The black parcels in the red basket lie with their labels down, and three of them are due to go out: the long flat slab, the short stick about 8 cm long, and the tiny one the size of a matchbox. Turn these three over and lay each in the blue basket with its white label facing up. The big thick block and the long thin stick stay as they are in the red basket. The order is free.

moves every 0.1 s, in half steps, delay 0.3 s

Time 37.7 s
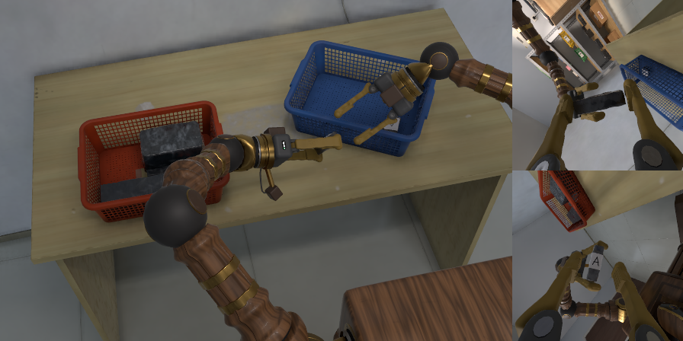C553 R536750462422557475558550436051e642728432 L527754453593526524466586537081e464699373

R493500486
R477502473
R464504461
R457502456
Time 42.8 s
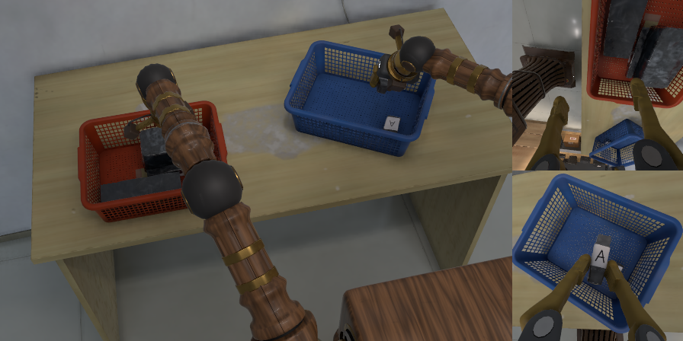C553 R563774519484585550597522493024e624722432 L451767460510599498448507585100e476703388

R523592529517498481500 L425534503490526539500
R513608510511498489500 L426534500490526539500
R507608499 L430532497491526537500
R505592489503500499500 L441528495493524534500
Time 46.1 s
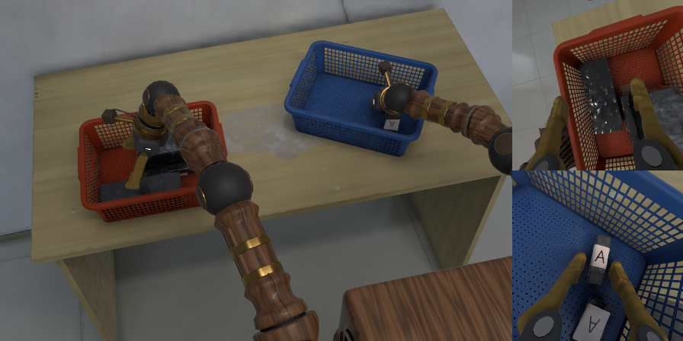C553 R570805533502575566600500498039e614742435 L418781464454588490481501598097e479719400

R503380488 L495568487
R502416490 L498562488
L502548490
R504486491 L504528491
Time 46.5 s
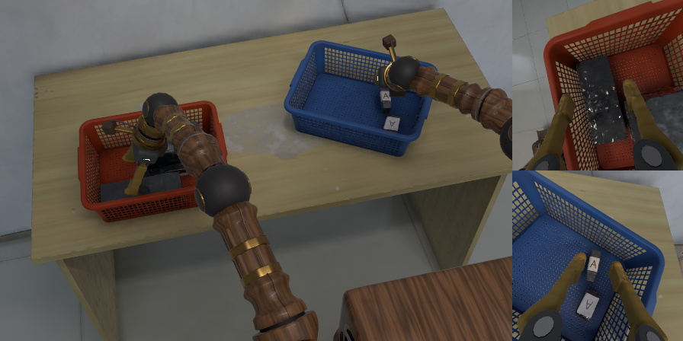C553 R570784532501575566600500498039e616731434 L417790464454588491482500598080e478721400

hold
L504502491
hold
hold
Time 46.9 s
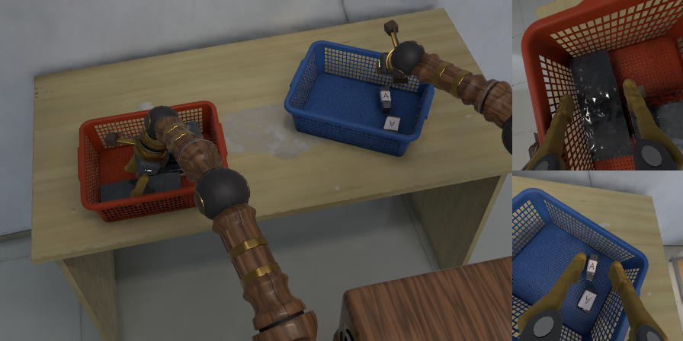C553 R570777532501576566600500498039e616727433 L416798464454588491482500598080e477725402

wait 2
L506500490
L506504490
L506508490501500503500
L505512489
L505514489
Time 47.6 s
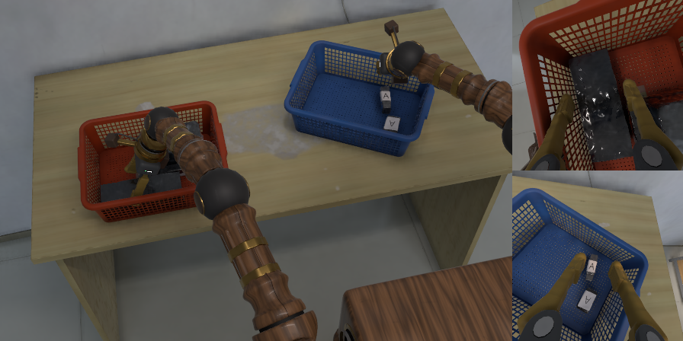C553 R570777532502575566600500498039e616727433 L416798463454588492482500598080e477725402

L504516491
L504516491
L503516493
L503518493
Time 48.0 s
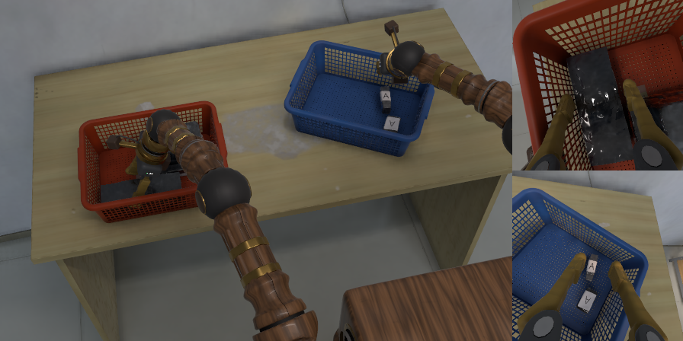C553 R570777532502575566600500498039e616727433 L416800463453588492482500598080e478725402

L503516493
L503510493
hold
hold
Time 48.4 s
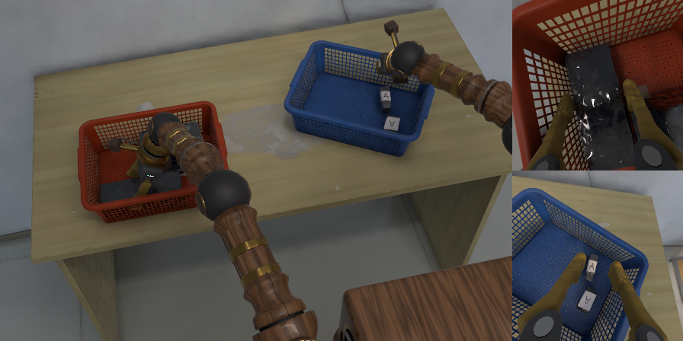C553 R570777532502575566600500498039e616727433 L416803464453588491482500598080e478727402

hold
hold
L504496491500500500487
hold
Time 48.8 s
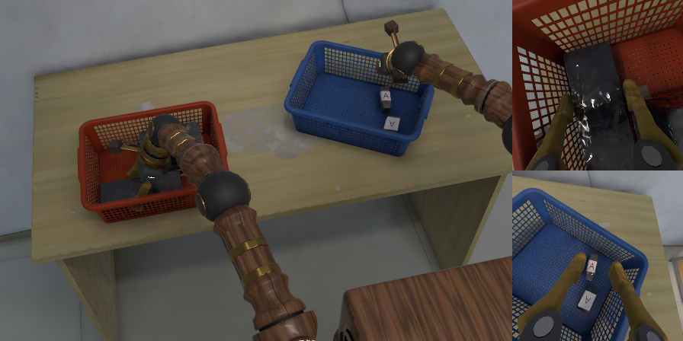C553 R570777532502575566600500498039e616727433 L416804464453588491482500598080e478729403

hold
hold
hold
hold
R496492472496504509540 L506460492
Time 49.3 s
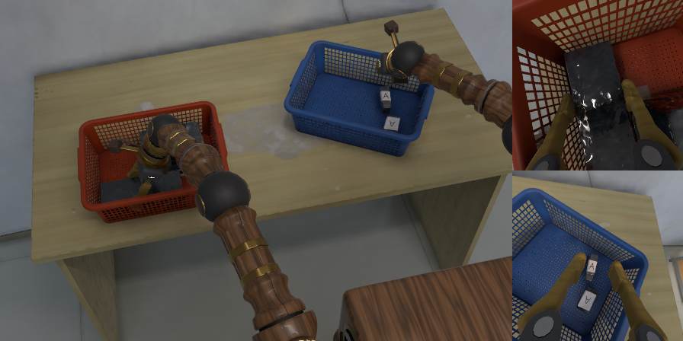C553 R570777532502575566600500498039e616727433 L416804464454588491482500598075e477729403

R490486457492506520540 L506422492
R482476438490510530540 L506380490
R481472431487512536540 L510364487
R475474429485512537526 L520362489502500494500
R475474429484514539500 L538370487505502487500
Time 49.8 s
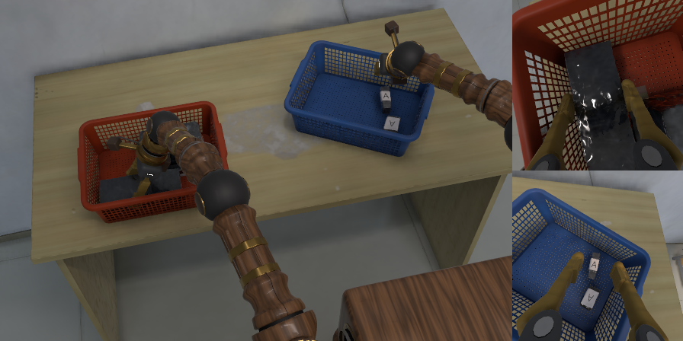C553 R569776530499577564600504496054e618725432 L416799464454588491482500598075e478726402

R475472429484514539500 L566398488512506477500
R476472427483514541500 L590432486516510466500
R476472427483512541500 L608464486519512458500
R475474429482512538500 L613478488518512456500
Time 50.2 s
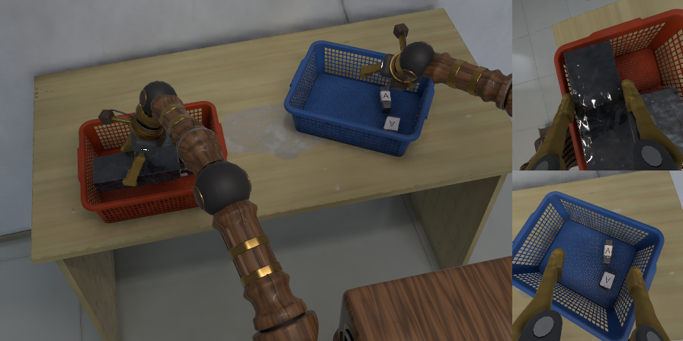C553 R565772520487580558596525488100e627719431 L418777464456589492482499598075e479715398

R475472429482514538500 L615484489518512456500
R475472429480514537500 L617486490518512456500
R476472427478514536500 L617486490519512454500
R474472426478512536500 L617484490519512454500
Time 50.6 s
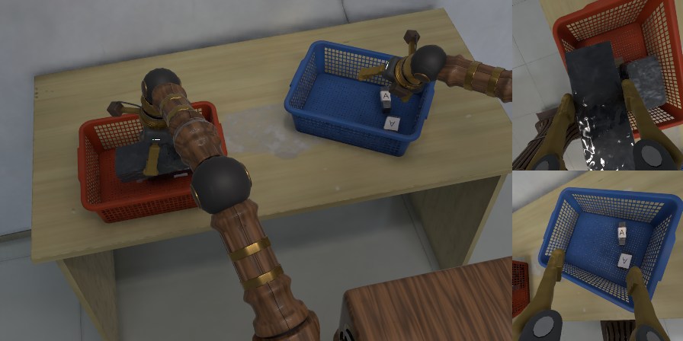C553 R561768508472581552587545477100e636716428 L434768462476597504487493599075e479701388

R474474426477512536500 L614484491521512455500
R473472428477512536500 L614484491521512455500
R475472429474512532500 L615484489521512455500
R475472429474510532500 L615484489521512455500
